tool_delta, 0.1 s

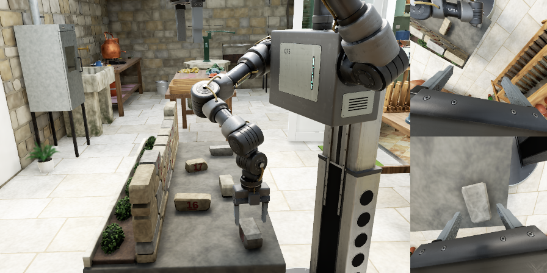R 129 616 966, 0 100 0, 99 0 15, 79. L -39 31 835, 0 100 0, 35 0 -94, 110. Base. Camera 702, -1 32 95, 100 3 0

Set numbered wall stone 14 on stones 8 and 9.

R500500510499500500500 L500500500 B500500500
